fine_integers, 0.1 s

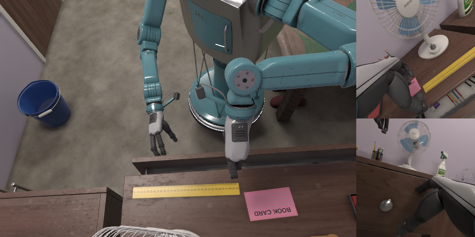R 583 156 106, 19 70 -68, 78 31 54, 96, tips 15 -12 123, 21 103 125, 4 105 125. L 548 380 328, 5 -3 -100, -70 -71 -1, 30, tips 16 -15 107, 16 -78 107, 6 -43 74. Camera 748 478 930, -29 -40 -87, -68 72 -11
58281,15628,10573,-13083,-23852,-11442,9600,1522,-1222,12301,2104,10277,12522,433,10458,12548,54781,37990,32795,28906,-11913,893,3019,1581,-1549,10718,1609,-7820,10726,620,-4317,7431

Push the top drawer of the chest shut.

61531,18859,10768,-13234,-24001,-11573,9600,1500,-1198,12309,2106,11442,12034,429,11386,12369,54794,38043,32761,28874,-11898,836,3049,1576,-1522,10690,1606,-7826,10720,621,-4361,7366
